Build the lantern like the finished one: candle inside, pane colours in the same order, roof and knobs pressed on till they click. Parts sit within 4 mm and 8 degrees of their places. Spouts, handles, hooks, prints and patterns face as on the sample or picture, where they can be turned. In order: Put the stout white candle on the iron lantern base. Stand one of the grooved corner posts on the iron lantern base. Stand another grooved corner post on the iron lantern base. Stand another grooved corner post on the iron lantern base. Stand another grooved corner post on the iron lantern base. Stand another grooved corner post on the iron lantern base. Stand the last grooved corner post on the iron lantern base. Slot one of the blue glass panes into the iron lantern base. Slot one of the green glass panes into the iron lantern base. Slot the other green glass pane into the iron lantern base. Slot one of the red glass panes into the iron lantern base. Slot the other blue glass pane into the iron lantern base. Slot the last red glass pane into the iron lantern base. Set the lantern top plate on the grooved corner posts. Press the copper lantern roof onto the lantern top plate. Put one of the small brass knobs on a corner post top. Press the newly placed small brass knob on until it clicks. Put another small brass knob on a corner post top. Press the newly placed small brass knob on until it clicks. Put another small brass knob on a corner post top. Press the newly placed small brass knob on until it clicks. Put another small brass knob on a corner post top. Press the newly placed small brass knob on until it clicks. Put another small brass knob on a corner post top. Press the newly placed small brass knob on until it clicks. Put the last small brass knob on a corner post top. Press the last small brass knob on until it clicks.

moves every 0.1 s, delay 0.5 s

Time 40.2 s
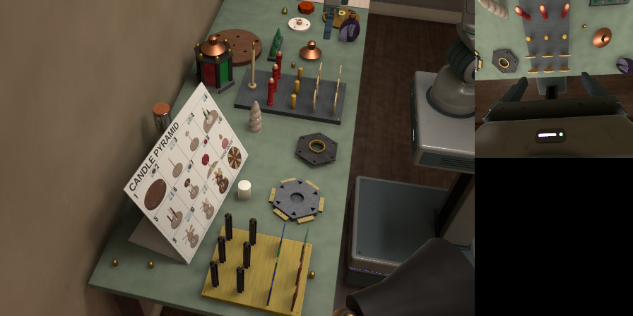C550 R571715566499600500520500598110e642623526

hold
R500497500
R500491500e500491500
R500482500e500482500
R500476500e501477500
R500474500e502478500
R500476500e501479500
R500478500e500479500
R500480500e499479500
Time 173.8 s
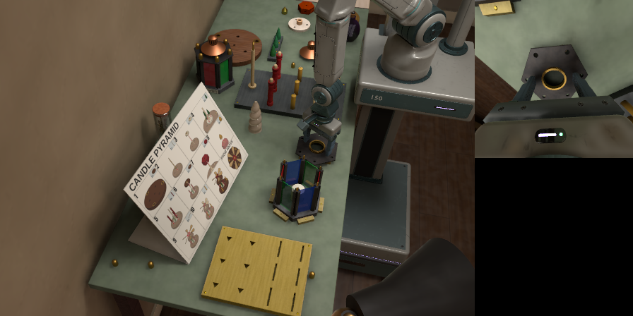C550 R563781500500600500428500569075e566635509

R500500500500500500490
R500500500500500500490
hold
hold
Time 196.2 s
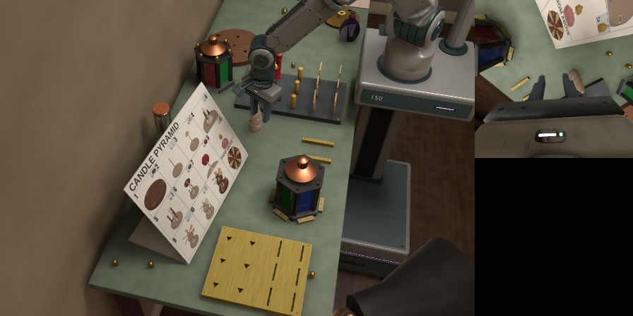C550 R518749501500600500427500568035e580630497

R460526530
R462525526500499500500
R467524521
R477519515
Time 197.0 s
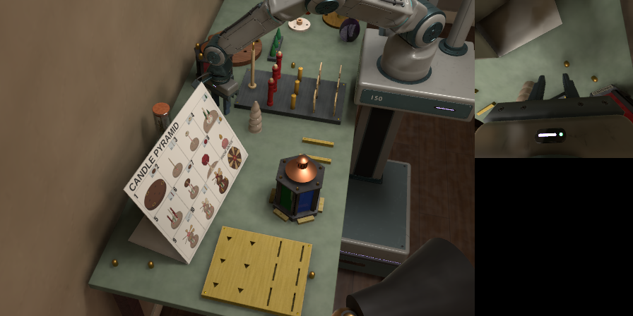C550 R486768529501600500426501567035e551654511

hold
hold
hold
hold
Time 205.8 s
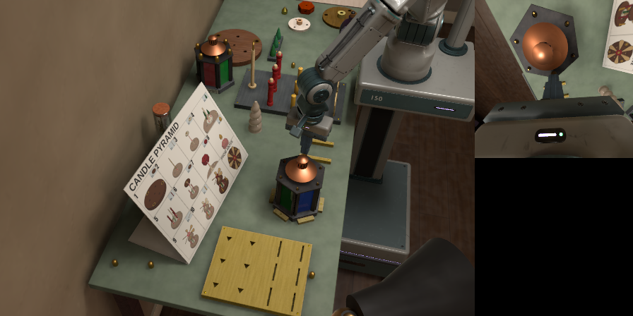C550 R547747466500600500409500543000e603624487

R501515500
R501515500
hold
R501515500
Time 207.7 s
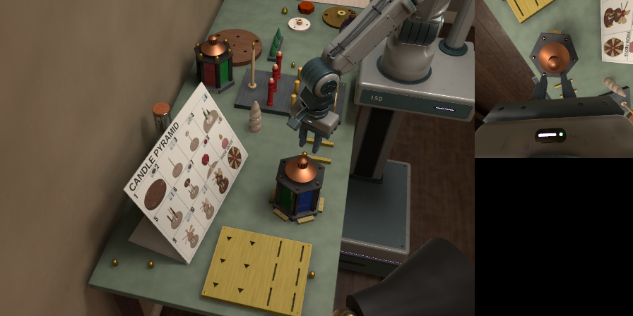C550 R547732454500600500421500561035e611622487

R502515463499519500500
R501516464499519500500
R502517465500519501500
R502519464500520500500
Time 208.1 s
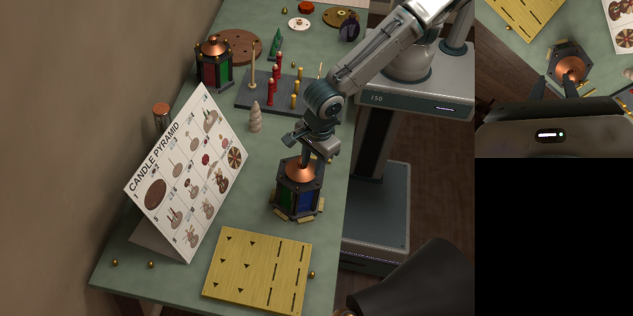C550 R548735439500600500441500581035e613631477

R502521463500520500500
R501524464499520500500
R501527465499519500500
R501532465499519501500
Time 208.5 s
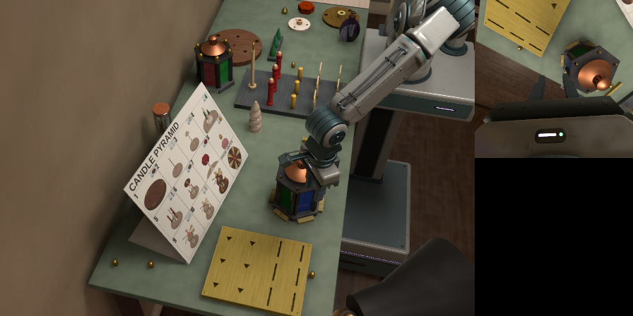C550 R548741424500600500466500594035e613642467

R501539466500518501500e492550485
R501542472500515500500e491549489
R501541481499511500500
R500532490499506500500
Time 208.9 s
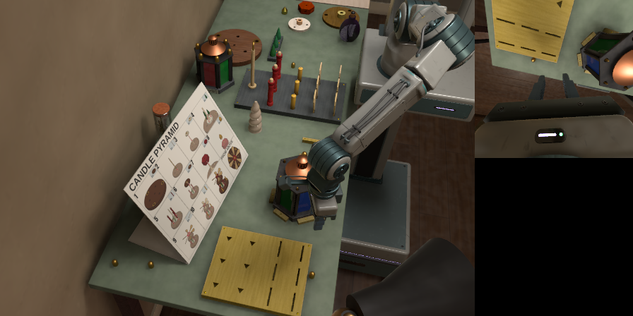C550 R549750409500600501494499600035e612656459

R500521496
R500511498
hold
hold
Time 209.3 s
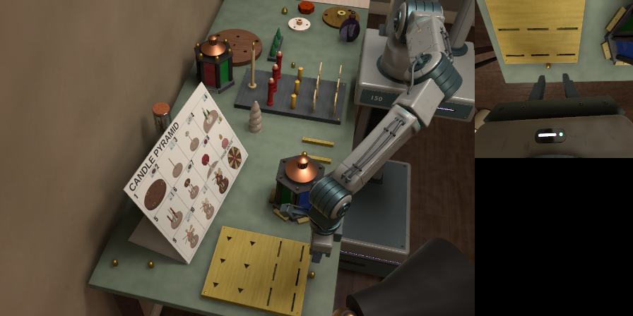C550 R550765395500600501519499598035e608676453

hold
hold
hold
hold
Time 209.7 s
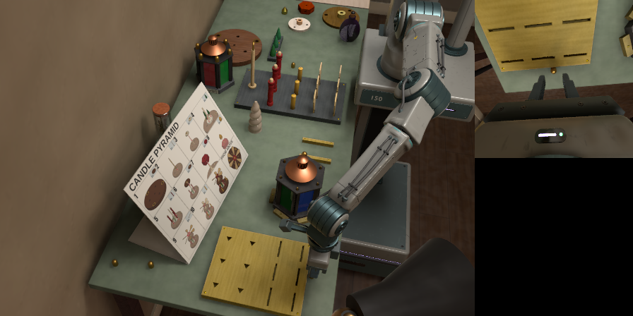C550 R550774392500600501524499597035e605684452

R500508501
R500517501
R500523500
R499521499
R500516500
R500510500
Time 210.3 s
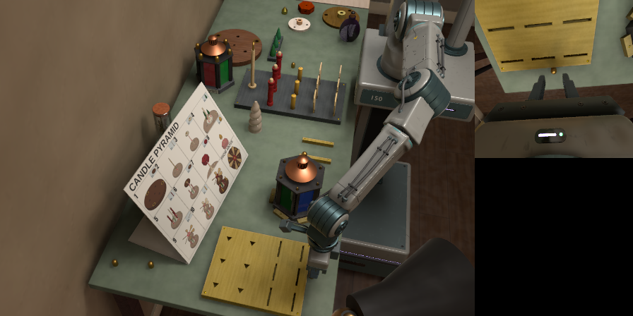C550 R550775392500600500524500597035e605684452

hold
hold
R500500500
R500500500499500500465
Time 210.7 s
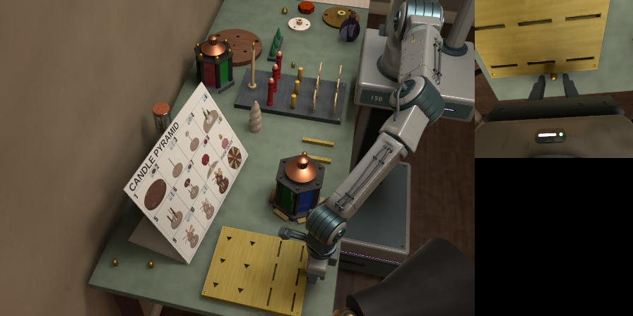C550 R550784392500600500524500597035e604690452

hold
hold
hold
hold
hold
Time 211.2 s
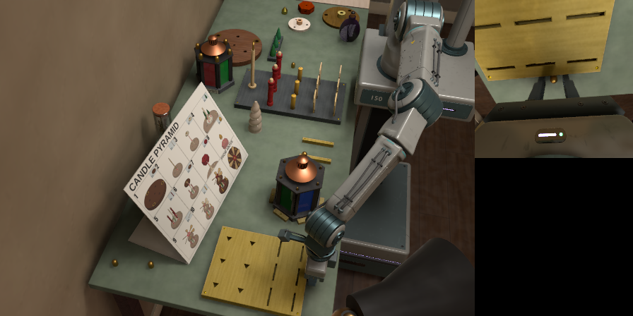C550 R550785392500600500524500597035e604691452

R500488501
R502475504
R508465515501498500500
R514463528501496500500e530451503
R519465538501494500500
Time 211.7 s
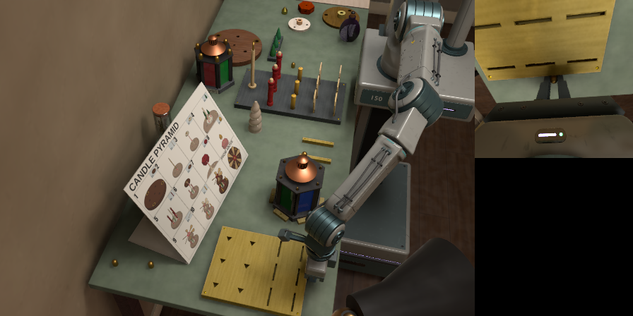C550 R550785392500600499524501597014e604691452

R521468543500493500500
R520472545501493500500
R517475544501493500500
R513481537501494500500
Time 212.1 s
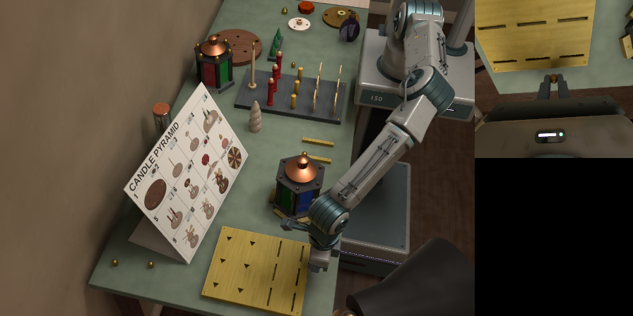C550 R551777395500600500523500597014e607682452

R509485529501495500500
R506489522501497500500
R505490520500497499500
R505487529500496500500e506479514
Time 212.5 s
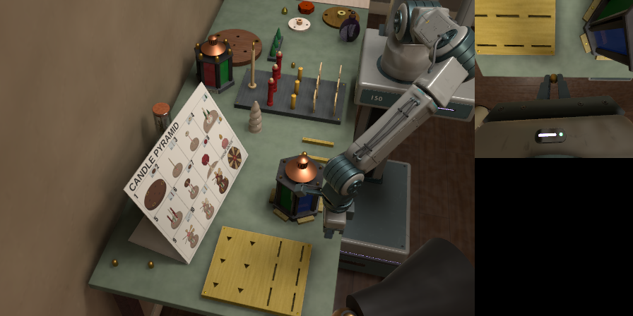C550 R560763413500600499513501599014e619660456

R505482540500494500500e506472520
R502479548501493500500
R495480550501493500500
R486484545501493500500
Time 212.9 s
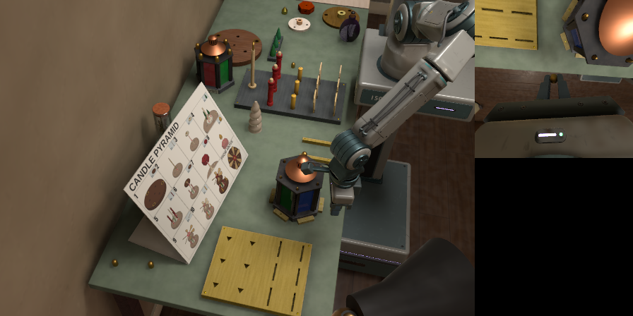C550 R564757425500600500507500600014e624647462

R482489537500494499500
R485497524500496499500
R490504513501498500500
R496505504
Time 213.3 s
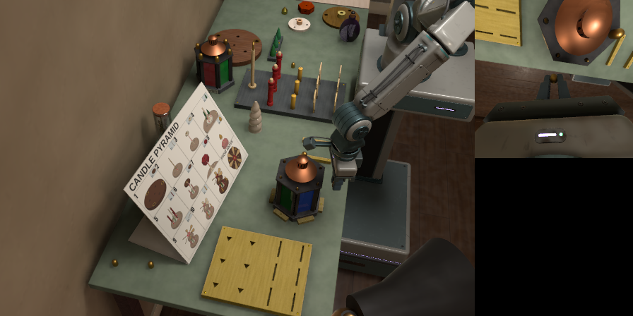C550 R565749442500600500498500600014e625636470

hold
R499500500
hold
hold
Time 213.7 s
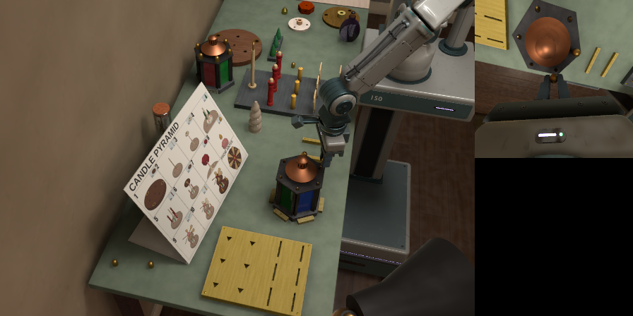C550 R559746455500600500490501600014e620628478

hold
hold
R500501500
R500503500
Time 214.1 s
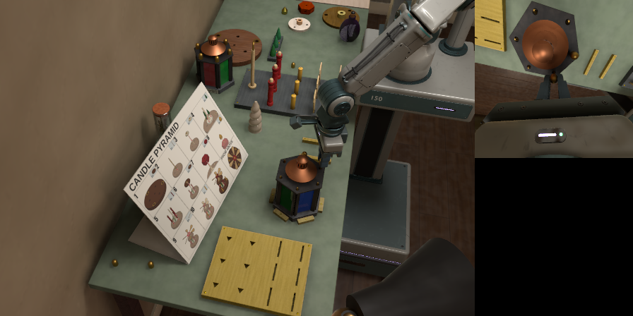C550 R558747456500600500490500600014e619629478

R500505501
R500506501
R500505500
R500504500
R500504500
R500504500
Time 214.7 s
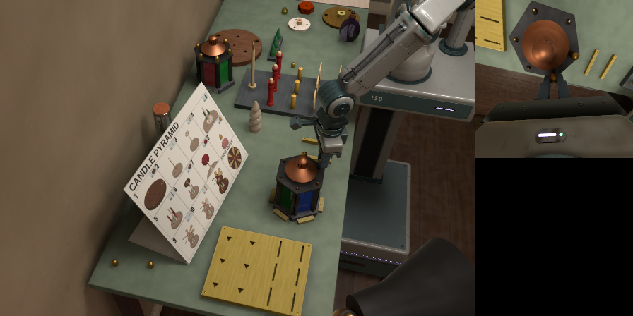C550 R558748456500600501490499600014e619629477

R500504500
R500503500
R500502500
hold
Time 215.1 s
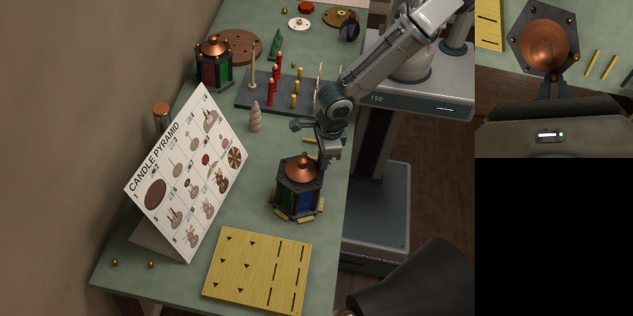C550 R558750456500600501490499600014e618630476

hold
R500500500500500500510
R500500500500500500508
R500499500
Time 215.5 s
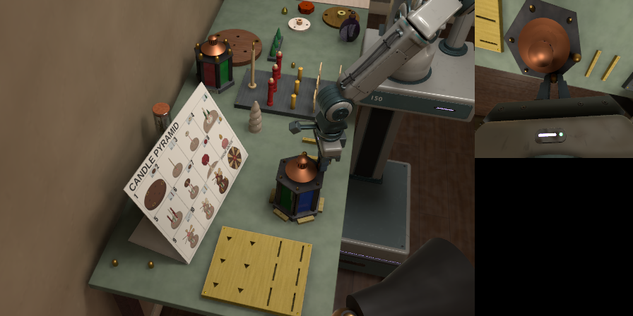C550 R558752456500600500490500600014e617631476

R499492500
R497483500
R498484500
R499493500
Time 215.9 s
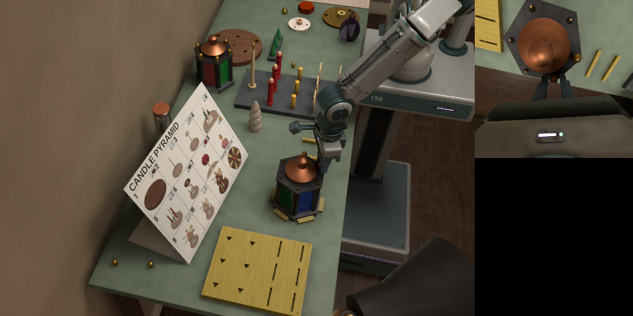C550 R558752456500600500490500600024e617631476

hold
R499500500500500500478
hold
R500500500
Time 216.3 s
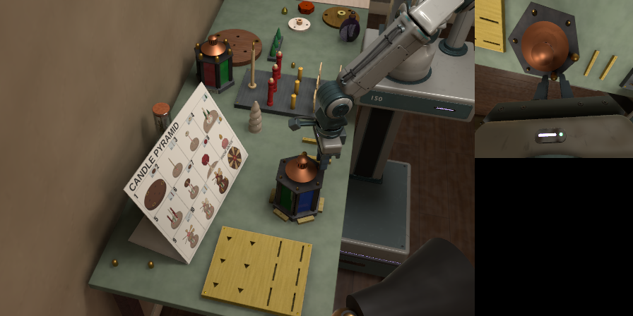C550 R557747456500600500490500600022e618630477

hold
hold
R500501500
R500503500
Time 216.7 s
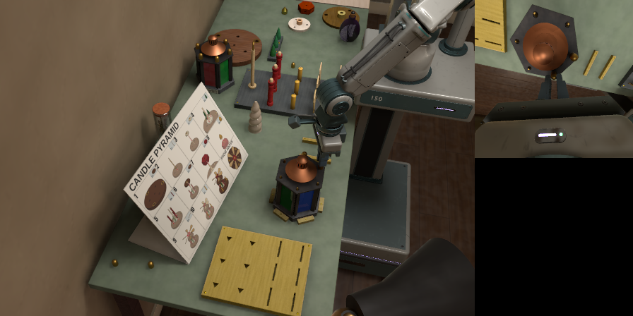C550 R557747456500600500490500600010e618629478

R500505500
R500506501
R500508501
R500510500
R501513500
R501515500e498508493
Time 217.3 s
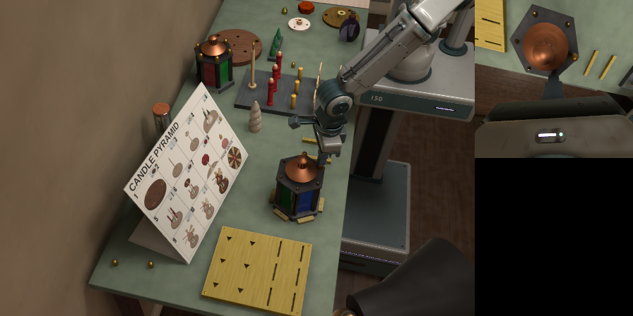C550 R557747456500600500490500600000e618629478

R501515500e498508493
Re497507493
hold
hold
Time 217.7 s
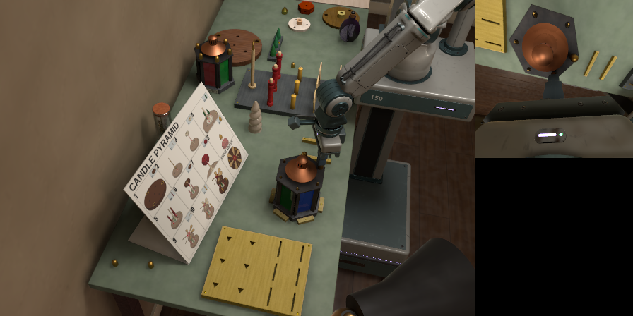C550 R557748456500600500490500600000e618629477

R501502500
R500489502
R493477514500506501500
R487471531499512502500
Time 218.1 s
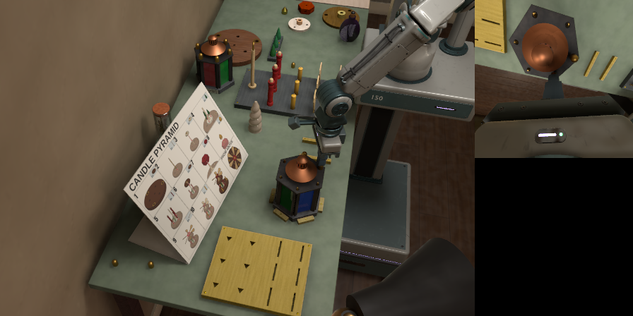C550 R557748456499600500490500600000e618630477

R480479541499516502500
R476490546500518502535e491493511
R474498547501519502500
R474502548501520503500
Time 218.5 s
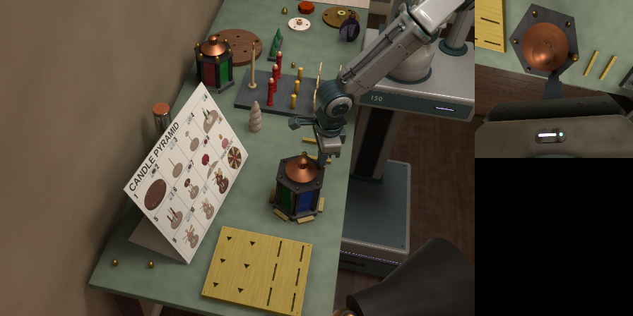C550 R557747456500600501490499600000e619629478

R472505547501520503500
R470506547501519502500
R469507546501519502500
R469508545501519502500
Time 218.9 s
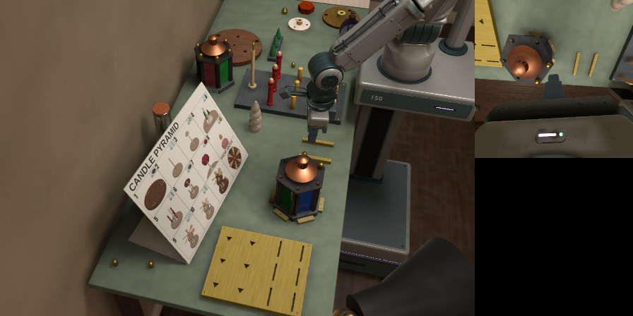C550 R550738471497600500511500599009e617623485

R471509541502518502500
R473508535502516502500e473515495
R479506526501512502500e479513496
R485504519501509502500
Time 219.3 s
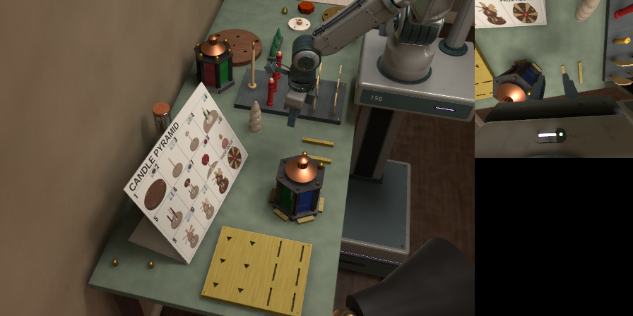C550 R539740491494600502538500592035e609624486

R486504518501508501500
R482505520501509501500
R474509529501513501500
R467511535502517502500
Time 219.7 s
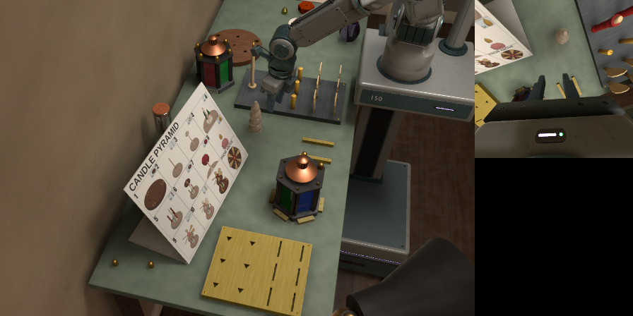C550 R527743508493600506561500580035e596629485

R463513539502519502500
R461514538502520502500
R461515538502520502500
R460516537502519501500e461539510
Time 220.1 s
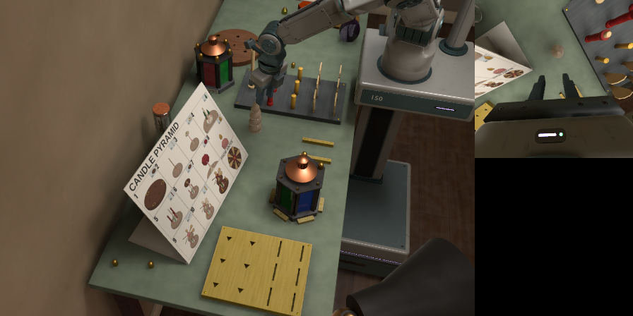C550 R520745516492599508571500571035e589634485

R459518535502519501500
R459521533503519501500
R460524531503518501500
R462527529502517501500
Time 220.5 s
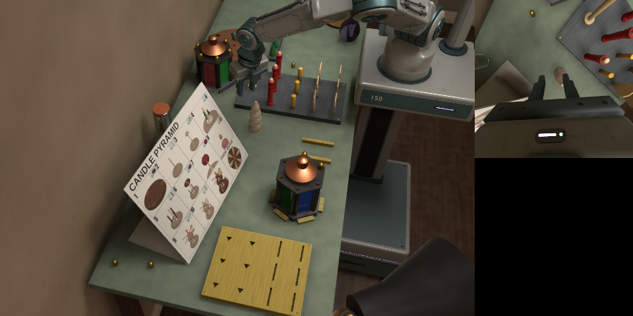C550 R505750532493599512587500550035e573644487

R469530523502514501500
R477531517501510501500
R487525508501505501500
R494516503
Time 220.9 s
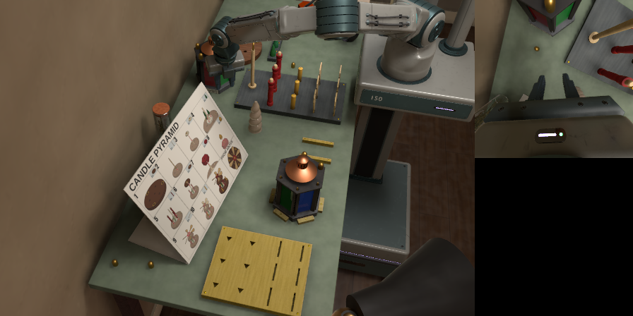C550 R489758547496598517597499524035e557662493

R498508500500500501500
hold
hold
hold
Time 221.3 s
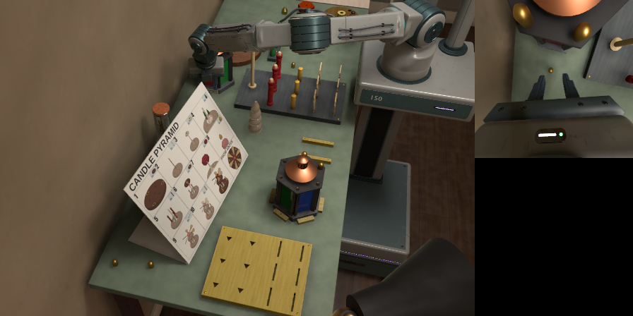C550 R476770557500598521600499504035e545678503

hold
hold
hold
R501508500
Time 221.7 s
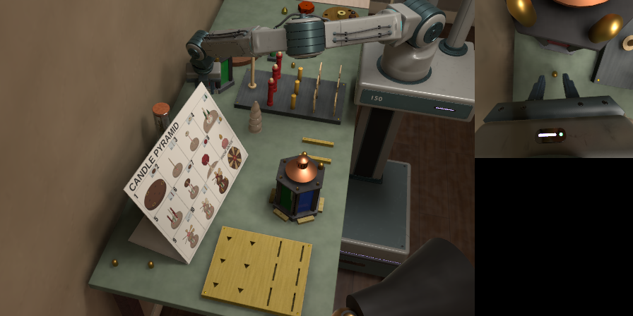C550 R474774558500598521600500502035e544682505

R502516500e499512498
R502522500
R500521500
R500517500
R500510500
hold
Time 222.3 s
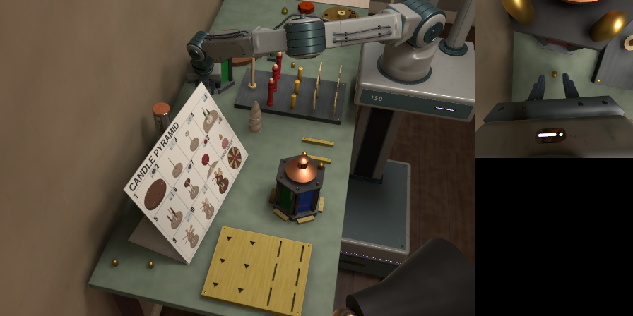C550 R474776557500598521600500502035e544682505

hold
R500500500500500500465
hold
hold
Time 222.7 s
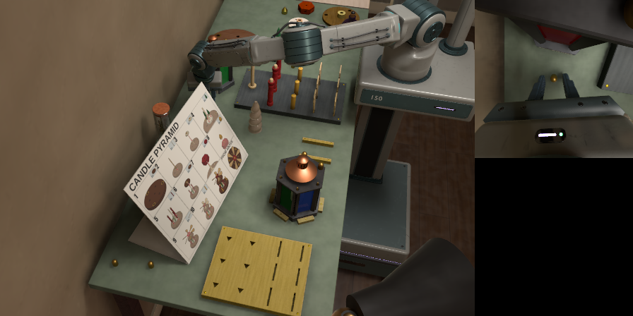C550 R474784557500598521600500502035e543688505

hold
hold
hold
R501487499
